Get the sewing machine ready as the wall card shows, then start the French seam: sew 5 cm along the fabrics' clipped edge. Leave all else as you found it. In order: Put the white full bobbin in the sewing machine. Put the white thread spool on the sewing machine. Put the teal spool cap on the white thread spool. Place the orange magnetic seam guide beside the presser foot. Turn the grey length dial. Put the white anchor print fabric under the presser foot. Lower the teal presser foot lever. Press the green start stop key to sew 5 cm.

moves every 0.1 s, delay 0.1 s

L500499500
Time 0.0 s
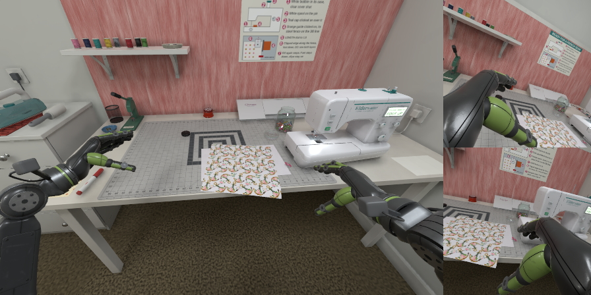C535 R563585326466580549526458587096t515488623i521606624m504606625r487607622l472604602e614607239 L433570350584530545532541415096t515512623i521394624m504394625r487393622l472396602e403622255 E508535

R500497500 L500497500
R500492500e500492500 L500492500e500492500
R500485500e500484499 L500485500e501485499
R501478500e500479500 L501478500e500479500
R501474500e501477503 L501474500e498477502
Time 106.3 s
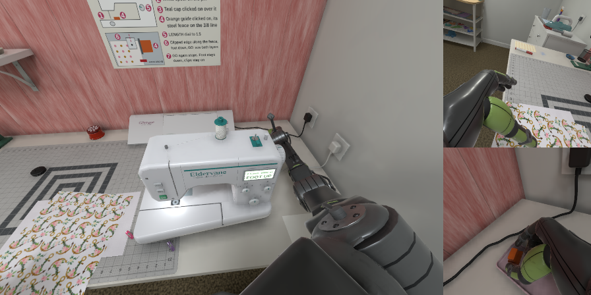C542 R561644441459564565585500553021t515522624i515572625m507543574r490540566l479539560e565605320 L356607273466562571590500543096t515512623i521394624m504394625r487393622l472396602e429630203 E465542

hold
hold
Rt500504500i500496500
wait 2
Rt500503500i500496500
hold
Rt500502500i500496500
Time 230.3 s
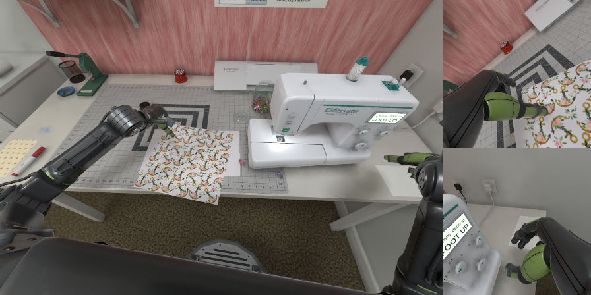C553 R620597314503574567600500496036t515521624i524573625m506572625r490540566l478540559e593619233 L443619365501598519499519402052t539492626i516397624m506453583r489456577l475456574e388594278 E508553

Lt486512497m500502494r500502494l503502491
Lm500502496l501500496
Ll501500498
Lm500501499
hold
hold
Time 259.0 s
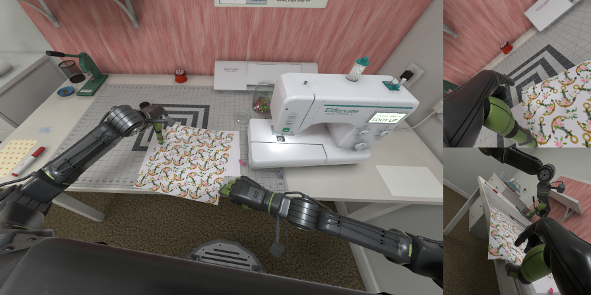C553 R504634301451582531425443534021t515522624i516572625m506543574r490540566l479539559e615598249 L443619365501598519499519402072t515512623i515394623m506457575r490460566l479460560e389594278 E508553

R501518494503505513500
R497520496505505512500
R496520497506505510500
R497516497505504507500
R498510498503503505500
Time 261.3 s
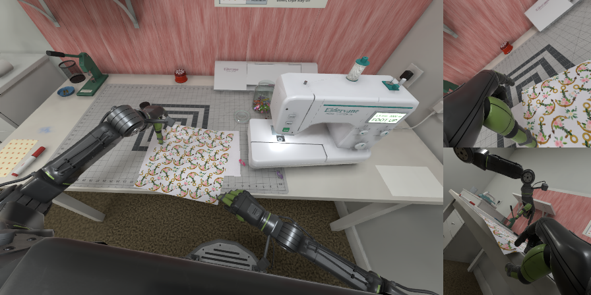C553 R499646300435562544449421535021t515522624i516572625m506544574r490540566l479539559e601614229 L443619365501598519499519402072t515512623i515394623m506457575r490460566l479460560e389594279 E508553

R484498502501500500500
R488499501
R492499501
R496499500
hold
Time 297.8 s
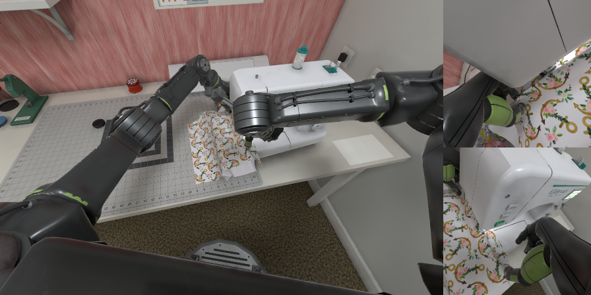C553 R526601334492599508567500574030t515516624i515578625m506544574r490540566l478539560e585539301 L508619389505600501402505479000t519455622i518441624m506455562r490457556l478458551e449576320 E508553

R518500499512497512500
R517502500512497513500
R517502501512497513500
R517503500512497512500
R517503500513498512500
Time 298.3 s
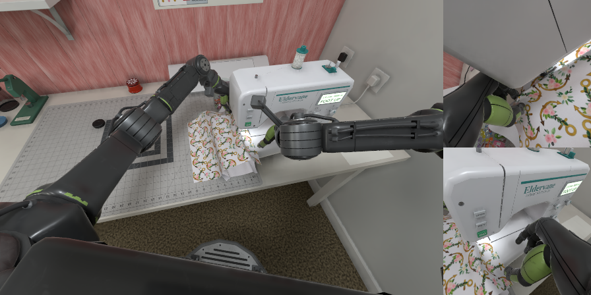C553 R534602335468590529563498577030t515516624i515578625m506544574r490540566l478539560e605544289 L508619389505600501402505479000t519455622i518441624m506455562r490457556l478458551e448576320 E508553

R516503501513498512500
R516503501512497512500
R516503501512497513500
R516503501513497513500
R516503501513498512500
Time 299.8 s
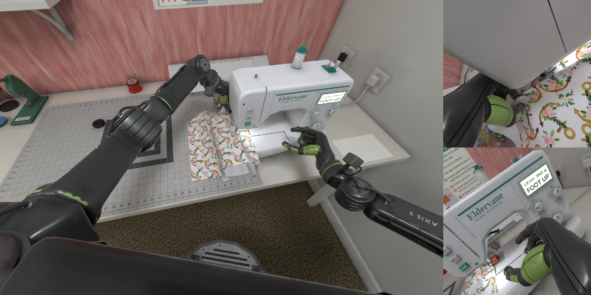C553 R554605339423528558557487581030t515516624i515578625m506544574r490540566l478539560e627579238 L508619389505600501402505479000t519455622i518441624m506455562r490457556l478458551e448576320 E508553

R509501501508499507500e473549469
R511503501507500507500e466549471
R510502501507500507500
R509502500506500506500
R505502500503500504500
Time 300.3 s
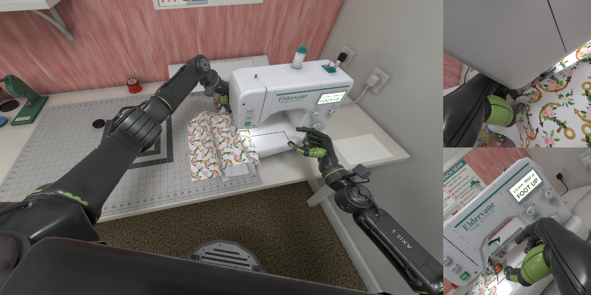C553 R560606340420510559557483580030t515516624i515578625m506544574r490540566l478539560e612604223 L508619390505600501402505479000t519455622i518441624m506455562r490457556l478458551e448575320 E508553

hold
R499498499
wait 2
Rt502501501i500502500
Rt522510500i501514499m500499510r500499504
Rt546533490i503539492m498519540r499504528l500499510
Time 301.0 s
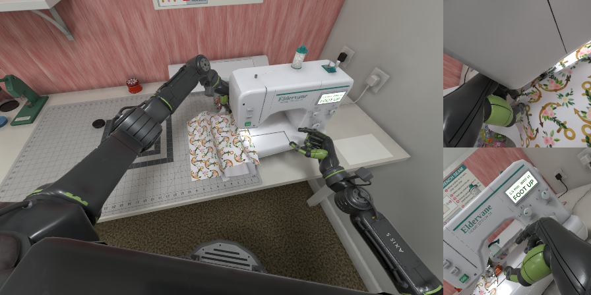C553 R561607340420507559558483580030t515516624i515578625m506544574r490540566l478539560e605610220 L508619390505600501402505479000t519455622i518441624m506455562r490457556l478458551e449575320 E508553

Rt551555473i507553480m498568549r495541553l494515537
Rt530567458i509548475m499600523r491593535l484556541
Rt498560457i509526482m500592488r491599504l479579517
Ri506512490r498567479l485564494
Rt491515488i503504496r501519488l494533483
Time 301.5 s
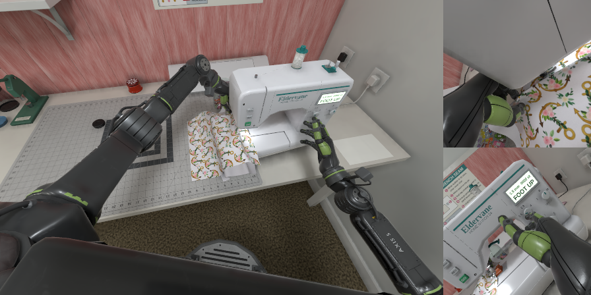C553 R561606340420507559558483580036t571586586i524638602m504636617r482620616l464587605e605610220 L508619390505600501402505479000t519455622i518441624m506455562r490457556l478458551e449575320 E508553

Rt495502501i501496504m500486511r502500500l499509492
Rt494491512i502486512m501430522r503458520l501489507
Rt485484517i502475519m501393490r506410503l511443513
Rt477481515i502478515m501410450r507403460l519420483
Rt480487508m501455440r505438441l516436459
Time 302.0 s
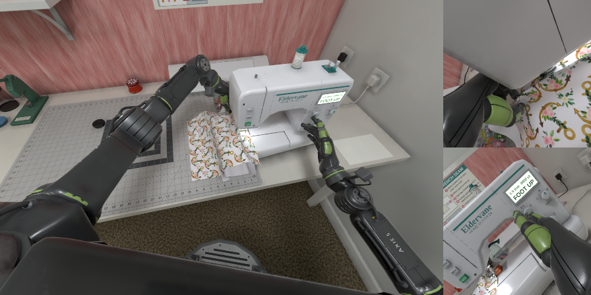C553 R561607340420507559558483580000t553594586i528629611m505584625r485598621l462601600e605610220 L508619390505600501402505479000t519455622i518441624m506455562r490457556l478458551e449575320 E508553

Rt487492503i500490505l511474456
Rt495496500m500500489l504497479
Rt500497501m500501496r500501494l501500494
R499500498500499499500t501497501l500500496
R497502493498497497500t500498501m500500499
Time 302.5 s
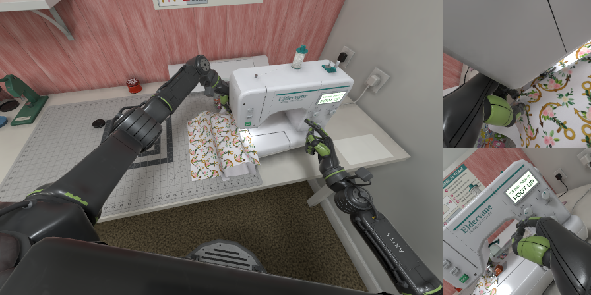C553 R561607340420507559558483580000t532580594i529610622m505540565r490536561l478537558e605610220 L508619390505600501402505479000t519455622i518441624m506455562r490457556l478458551e449575320 E508553

R494505487496494495500t500499500
R492508482495490493500t499500500
R491509480494489492500
R492507483495491493500
R494505488497494495500
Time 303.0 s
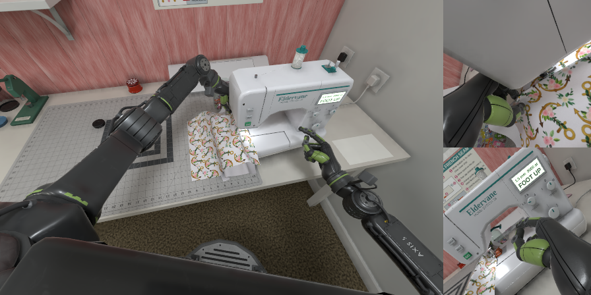C553 R557611332414520547545484588000t533578595i529610622m505540564r490537559l478537555e614600219 L508619390505600501402505479000t519455622i518441624m506455562r490457556l478458551e449575320 E508553

hold
hold
hold
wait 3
R498499500
hold
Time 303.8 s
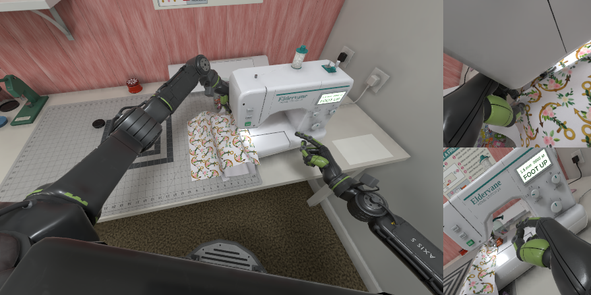C553 R556612329413525542539485591000t532578595i529610622m505540564r490537559l478537555e617597218 L508619390505600501402505479000t519455622i518441624m506455562r490457556l478458551e449575320 E508553

R498499499
hold
hold
R496497506500501501500
R492495513501502502500
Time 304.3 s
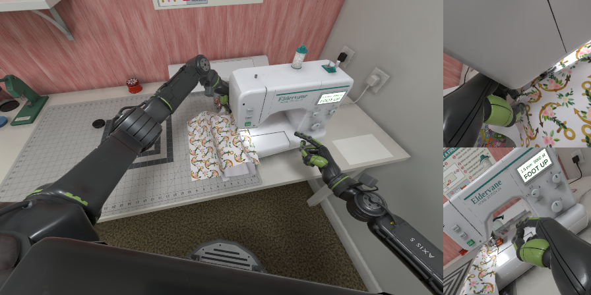C553 R556612329413525542539485591000t532578595i529610622m505540564r490537559l478537555e617597219 L508619390505600501402505479000t519455622i518441624m506455562r490457556l478458551e449575320 E508553

R488494522502504503500
R484494528503506504500e489515528
R482493530503506504500e483521528
R482493530502506504500e479523527
R483492530502506505500e475523526
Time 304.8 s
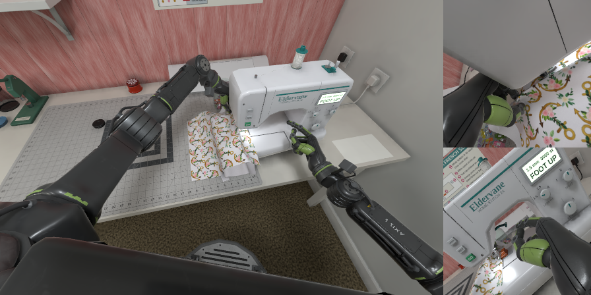C553 R549610342415517550547485587000t532578595i529610622m505540564r490537559l478537555e613603231 L508619390505600501402505479000t519455622i518441624m506455562r490457556l478458551e449575320 E508553

R483492529503506505500e470523524
R483494526502505503500e471520523
R483496523502504502500e475514522
R484497519e482508520
R486499514
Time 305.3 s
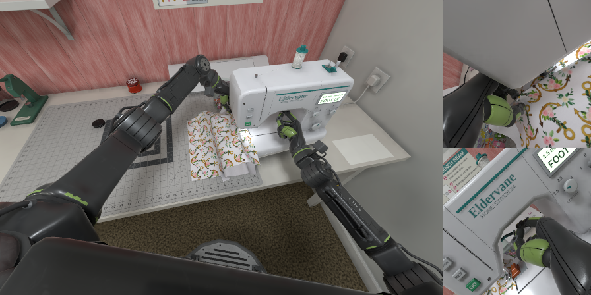C553 R540607359419509558556485581000t532578595i529610622m505540564r490537559l478537555e599614244 L508619389505600501402505479000t519455622i518441624m506455562r490457556l478458551e449575320 E508553

R488501510499500499500
R490502508497500497500
R494504504496500494500
R498507499495500492500
R501508496493500491500i499501499
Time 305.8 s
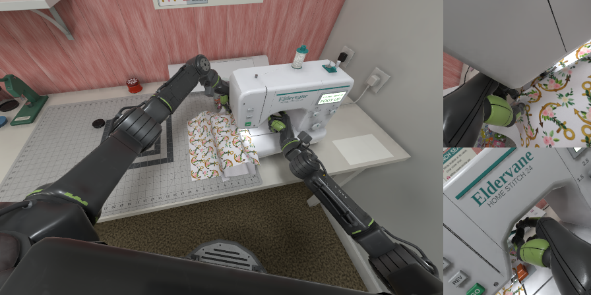C553 R534608364420514558556485582000t532578595i530610622m505540564r490537559l478537555e597612252 L508619389505600501402505479000t519455622i518441624m506455562r490457556l478458551e449575320 E508553

R503507494493500491500i499500500
R511504485496500494500
R520502476
R524501471
R522499469500500500500e519489470
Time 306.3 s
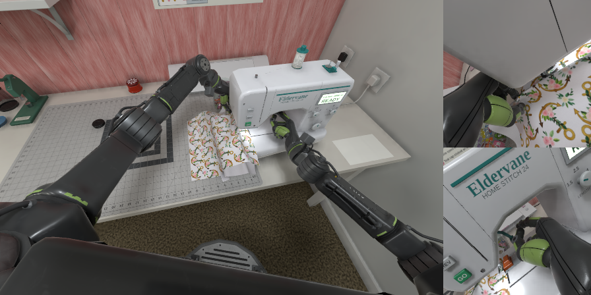C553 R539612358422528556554486583000t532578595i529610621m505540564r490537559l478537555e608605250 L508619389505600501402505479000t519455622i518441624m506455562r490457556l478458551e449575320 E508553

R514494465499501499500
R504488461499503499500
R490484459499504498500
R477482461498505497500
R465486470498504497500e490512504
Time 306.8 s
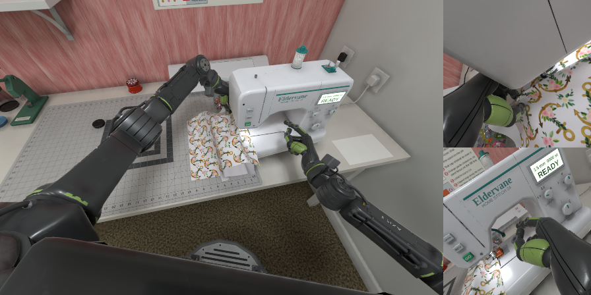C553 R545608338425531559558486581000t532578595i529610621m505540564r490537559l478537555e616599234 L508619389505600501402505479000t519455622i518441624m506455562r490457556l478458551e448576320 E508553

R455492481497502497500
R450496490497501496500
R450499495497500496500
R459500497497499497500e467521524
R472499497498499498500
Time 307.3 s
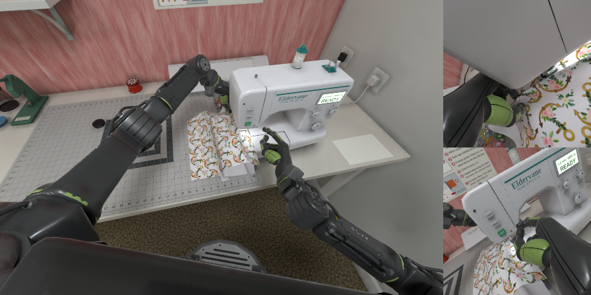C553 R522605329430539560560486579000t532578595i529610622m505540564r490537559l478537555e602612241 L508619390505600501402505479000t519455622i518441624m506455562r490457556l478458551e449575320 E508553

R486499498
R495499498500500499500
hold
R500499499
hold
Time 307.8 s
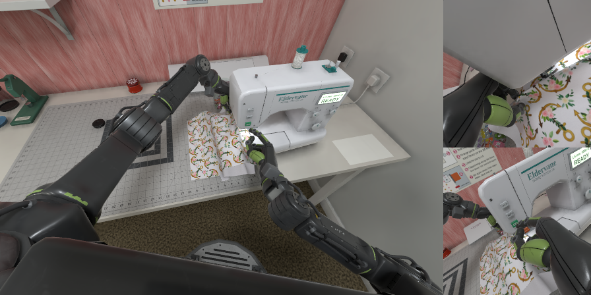C553 R514605328431542559559486579000t532578595i529610622m505540564r490537559l478537555e595616246 L508619390505600501402505479000t519455622i518441624m506455562r490457556l478458551e449575320 E508553

hold
hold
R501500499
hold
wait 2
R498501509500500501500
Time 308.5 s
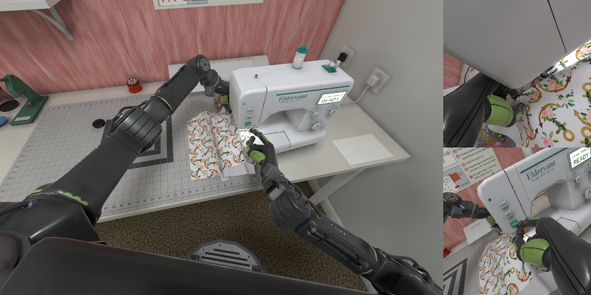C553 R515605328431542559559486579000t532578595i529610622m505540564r490537559l478537555e596616246 L508619390505600501402505479000t519455622i518441624m506455562r490457556l478458551e449575320 E508553

R496503517
R497502515
R498500509
R498499505
R499499504
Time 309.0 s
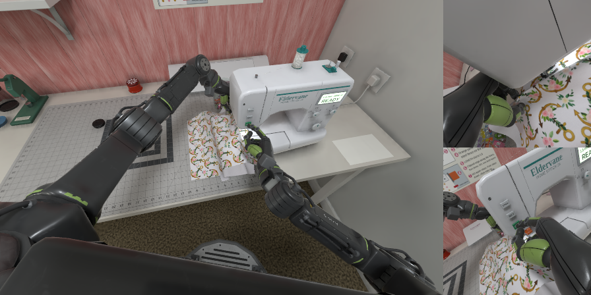C553 R514607335431541559559487579000t532578595i529610622m505540564r490537559l478537555e593616249 L508619389505600501402505479000t519455622i518441624m506455562r490457556l478458551e449575320 E508553

hold
hold
R499500497e504497501
R500500493i501502499 L499499501
R501499490
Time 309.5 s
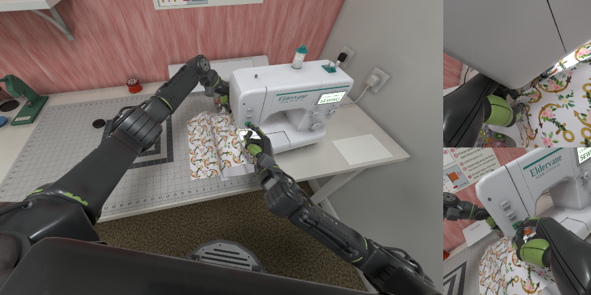C553 R514607335431541559560487579000t532578595i529610622m505540564r490537559l478537555e593616250 L508619390505600501402505479000t519455622i518441624m506455562r490457556l478458551e449575320 E508553

R501499489 L500498499501500500500
R501498492 L500498499
hold
L499499500
L499499500501500500500
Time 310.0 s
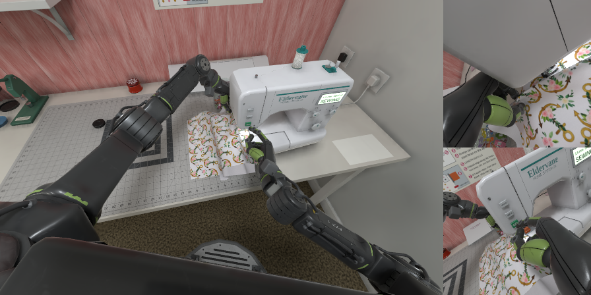C553 R514606331431541559560487579000t532578595i529610621m505540564r490537559l478537555e595616247 L508619390505600502402505479000t519455622i518441624m506455562r490457556l478458551e449575320 E508553

hold
L499499500
hold
L500499500501500500500
hold
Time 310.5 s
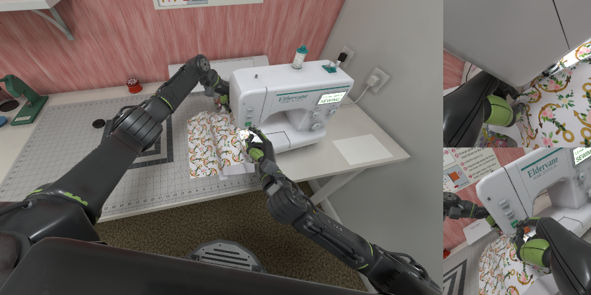C553 R514606331431541559559487579000t532578595i529610621m505540564r490537559l478537555e595616247 L508619391505600503402505479000t519455622i518441624m506455562r490457556l478458551e449575320 E508553

L499499499
hold
L499499500
L499499500501500500500
L500498500
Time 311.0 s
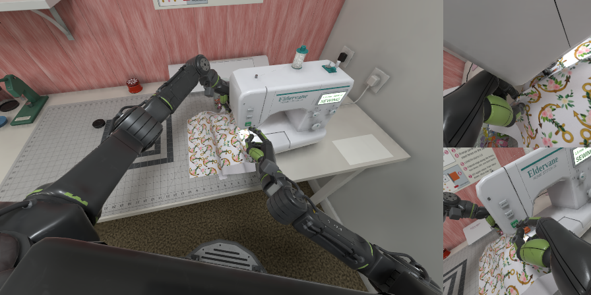C553 R514606331431541559559487579000t532578595i529610621m505540564r490537559l478537555e595616247 L508619391505600503402505479000t519455622i518441624m506455562r490457556l478458551e449575320 E508553

hold
L499498500
L499499500501500500500
hold
hold
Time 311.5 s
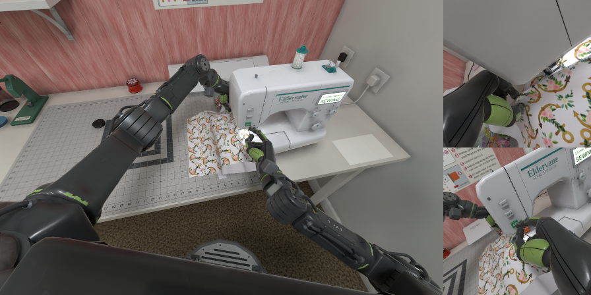C553 R514606331431541559559487579000t532578595i529610621m505540564r490537559l478537555e595616247 L508619392505600505402506479000t519455622i518441624m506455562r490457556l478458551e449575320 E508553

L499498500501500501500
hold
L500499500
L500499500
hold
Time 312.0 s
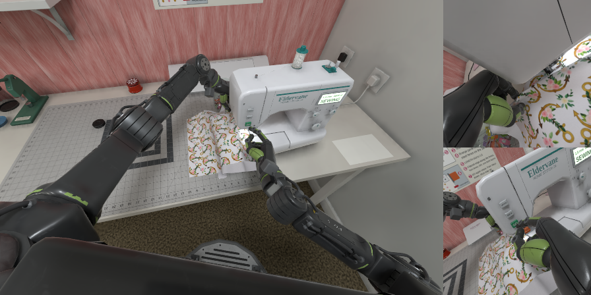C553 R514606331431541559559487579000t532578595i529610621m505540564r490537559l478537555e595616247 L507619392504600506402505479000t519455622i518441624m506455562r490457556l478458551e449575320 E508553

hold
L500499500501500500500
L499499500
hold
L499499500501500500500
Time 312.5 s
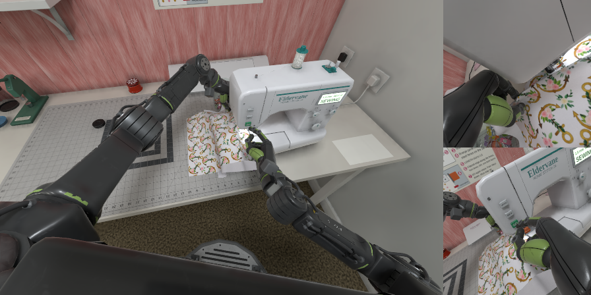C553 R514606331431541559559487579000t532578595i529610621m505540564r490537559l478537555e595616247 L507619393504600506402505479000t519455622i518441624m506455562r490457556l478458551e450575320 E508553

hold
hold
hold
L499498500501500500500
hold
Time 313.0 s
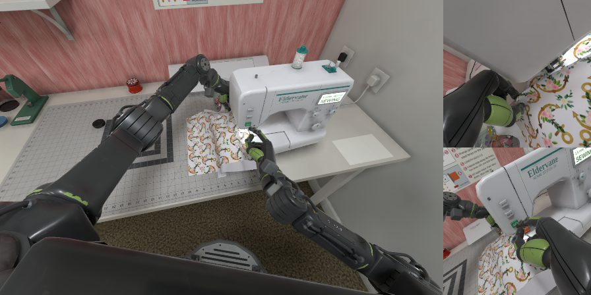C553 R514606331431541559559487579000t532578595i529610621m505540564r490537559l478537555e595616247 L507619393504600507402505479000t519455622i518441624m506455562r490457556l478458551e449575320 E508553

hold
L500499500
hold
L500498500501500500500
hold
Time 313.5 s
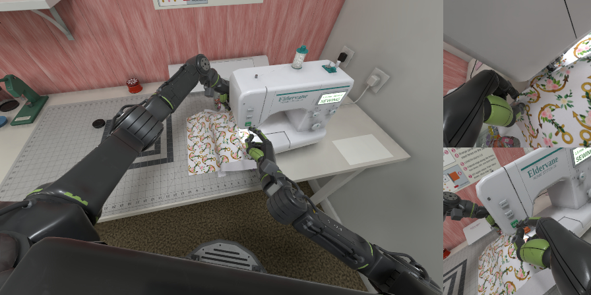C553 R514606331431541559560487579000t532578595i529610621m505540564r490537559l478537555e595616247 L507619394504600508402505479000t519455622i518441624m506455562r490457556l478458551e450574320 E508553

L499499499
L499499500
L499499500501500500500
hold
L499499499
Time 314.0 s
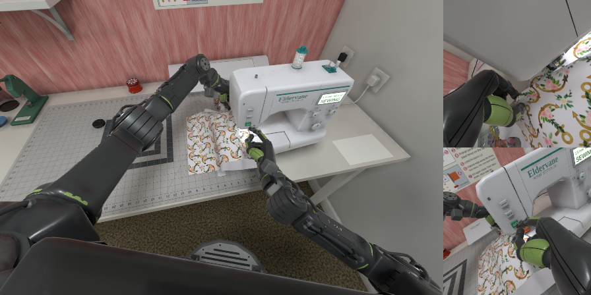C553 R514606331431541559559487579000t532578595i529610621m505540564r490537559l478537555e595616247 L507619394503600509402505479000t519455622i518441624m506455562r490457556l478458551e450574320 E508553

L499499500
L499499500501500500500
L500498500
hold
L500498500
